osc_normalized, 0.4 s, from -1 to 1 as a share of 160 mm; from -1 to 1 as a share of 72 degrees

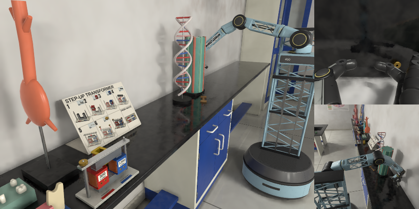R 64 -840 56, 2 3 -100, 100 -2 2, 45, tips 0 -38 161, 30 123 158, 0 31 160, -30 121 160. Base. Camera 2144 77 594, -77 -54 -34, -56 82 -2

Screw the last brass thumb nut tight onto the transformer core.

[0.210, -0.041, 0.023, -0.006, 0.011, -0.088, 0.45, 0.000, 0.006, -0.003, 0.000, 0.000, -0.004, 0.000, 0.001, 0.002, 0.000, 0.000, 0.000, 0.000, 0.000, 0.000]
